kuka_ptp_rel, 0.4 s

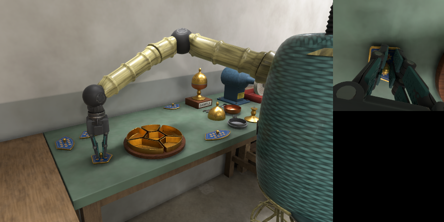R joints 106 15 62 90 107 67 -62, 772 74 30, 1 0 -100, -77 -64 -1, 13. Torso joints 581. Base. Camera 219 733 499, 35 -87 -34, -93 -37 -1

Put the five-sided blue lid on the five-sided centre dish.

PTP_REL {A1 2.49, A2 2.31, A3 1.18, A4 2.86, A5 0.96, A6 1.77, A7 -2.47}
GRIP(0.0)
